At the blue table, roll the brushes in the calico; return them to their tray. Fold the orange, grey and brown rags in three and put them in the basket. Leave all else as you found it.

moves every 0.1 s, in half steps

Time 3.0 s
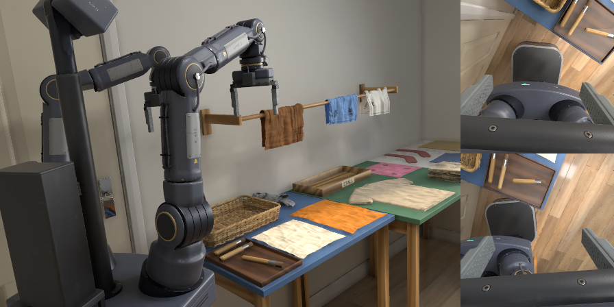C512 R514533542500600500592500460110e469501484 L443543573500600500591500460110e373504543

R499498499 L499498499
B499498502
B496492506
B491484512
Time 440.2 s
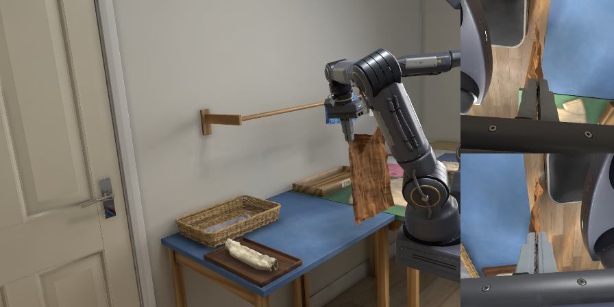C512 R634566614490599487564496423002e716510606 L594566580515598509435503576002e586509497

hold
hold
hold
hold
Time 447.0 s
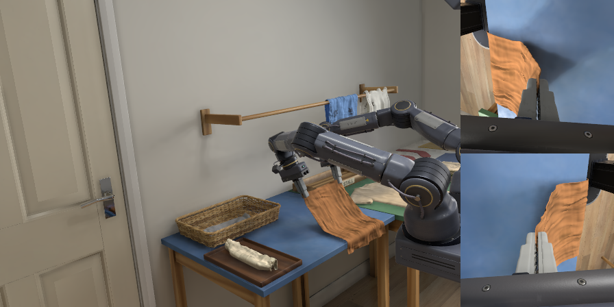C512 R602626654510592463560465428002e668558646 L560626619536592485439535571002e555557552

R479526524 L479524524499500499500
R479524524499500499500 L479524524499500499500
R481522523499500499500 L481524523497500497500
R485518519499500499500 L485520519
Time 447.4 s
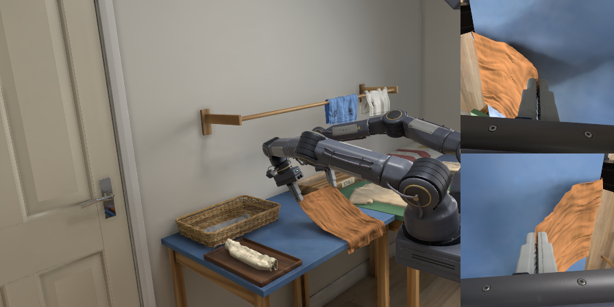C512 R597631659511591461559462429002e659566645 L556631625537591484440537571002e558566560

R489514514 L490514513
R494506506 L494506506
R499502499500500500500
R501498499
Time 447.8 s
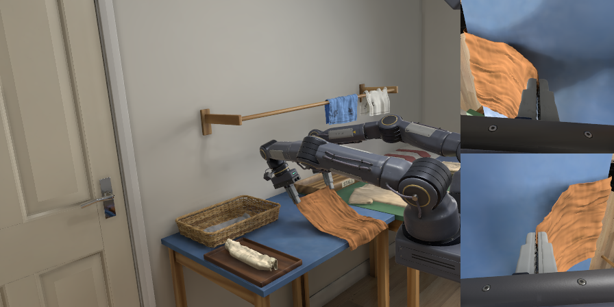C512 R595633661512591461559462429002e655570643 L554633627537591483440537571002e560570563

hold
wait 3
R503498497 L503498497
R504498496
L503498497
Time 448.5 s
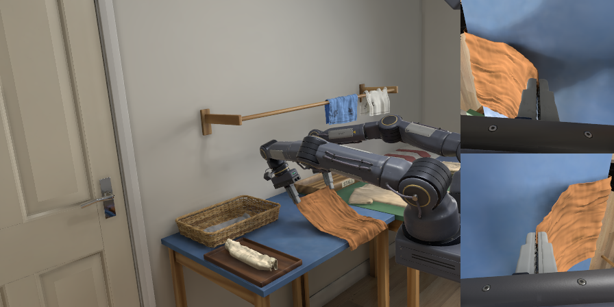C512 R595633661512591461559462429002e655570643 L554633627537591483440537571002e560569563

hold
L503498497
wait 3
R499500501504500504500 L500498500504500504500
R496500504509500508500 L497498506507500507500
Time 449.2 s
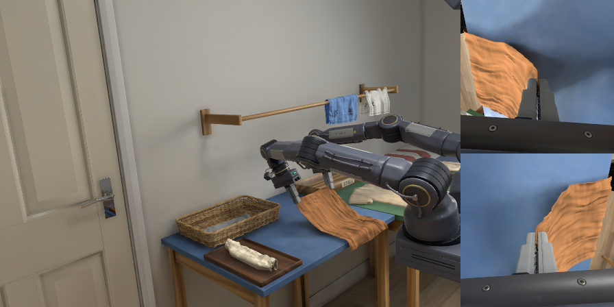C512 R595633661511592462560463429002e656569644 L554633627536592484440536571002e560569563

R496498507513500510500 L495498509512500511500
R495498509513500510500 L495500509514500511500
R493498507512500511500 L493498504513500510500
R496500504509500508500 L494498503510500507500
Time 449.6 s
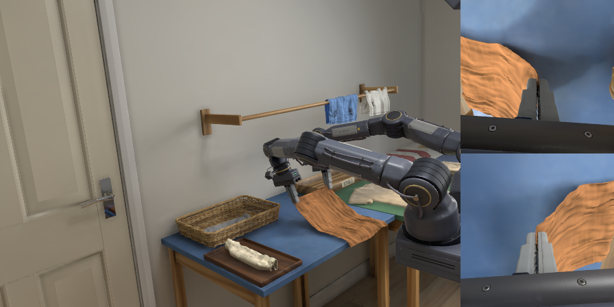C512 R594633663504595470562474426002e660566645 L552633629530595492437525574002e558565559

L497498503
R500498500
R501498499501500501500
hold
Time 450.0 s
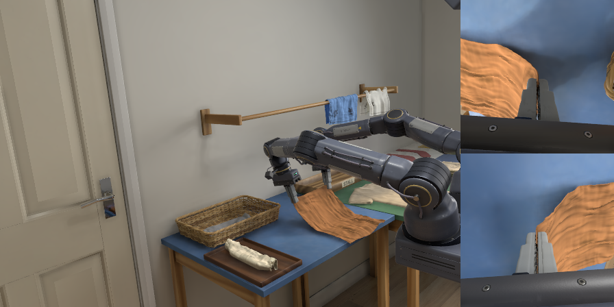C512 R593634664502596472562476425002e662565646 L552633629528596494437523574002e557564558

hold
R501498499
hold
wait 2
R508498491504500504500 L508500491506500506500
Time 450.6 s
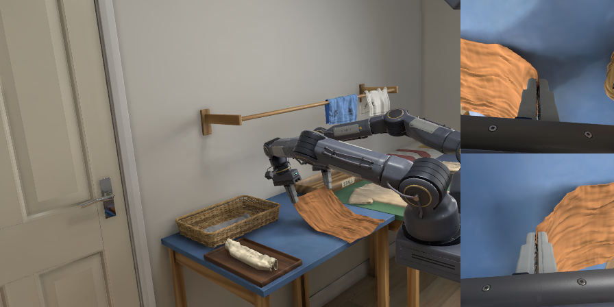C512 R593634664502596472562477425002e662564646 L552633629528596494437523574002e557564558

R515498481511500508500 L517500483512500511500
R522496477517500514500 L522496474517500514500
R523498473519500515500 L523496473519500515500e487446444
R522498474520500517500e555448497 L522498474519500515500e493448449
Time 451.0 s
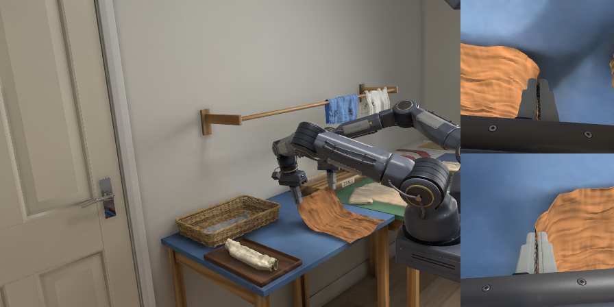C512 R597633660494598482564490424002e673556647 L556633625519598504436509576002e554554547

R522500474522500518500 L522502474522500518500
R522504477524500521500 L521506476526500519500
R521512478526500522500 L519510477527500521500
R518516478527500523500 L518514478527500523500
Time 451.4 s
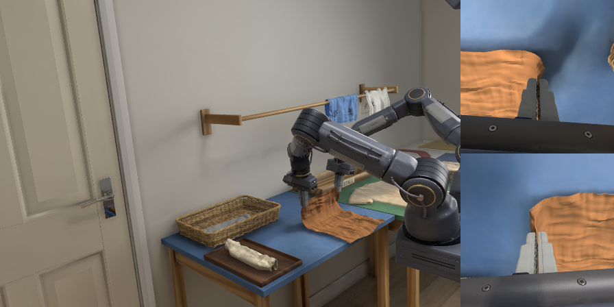C512 R601635655480598499564512424002e684545645 L560634620505598521436487576002e554544537

R518516478527500523500 L518516478527500523500
R519518477526500522500 L521518478526500522500
R519520477524500521500 L521520478526500519500
R517518480520500517500 L518518481522500515500
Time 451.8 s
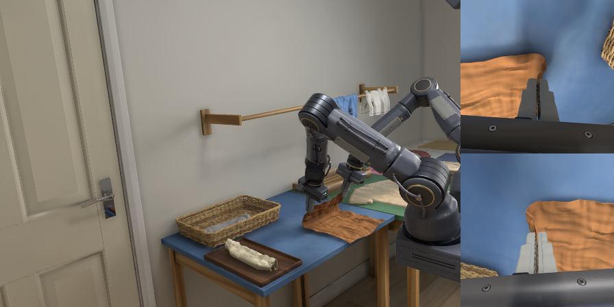C512 R605639651465592517560536428002e687535640 L563639616490592539440463571002e560534534

R514516483517500514500 L515516481517500514500
R515518481516500512500 L515518481514500514500
R517522480516500512500e493508504 L517522480514500514500
R517524480514500514500e510532527 L517524483514500511500
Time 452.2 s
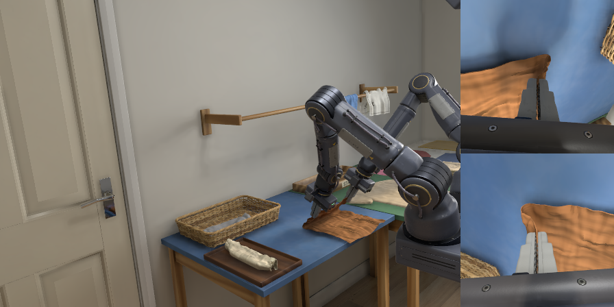C512 R609643647457586527556549434002e684533637 L567643612481585548444450567002e564531537

R515526481513500512500e518548539 L515524484516500510500
R515526484512500511500 L517526485516500510500
R514526486512500511500 L517528485513500510500
R511526486510500510500 L514526486510500510500
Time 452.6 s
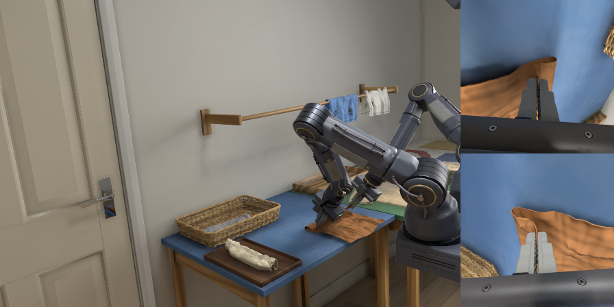C512 R612649644450580534552559438002e687543645 L570649609476579557448440561002e554543535

R510522487509500505500 L511522488507500507500
R510516490507500504500 L508516491507500504500
R506508494 L506508494
R503502497
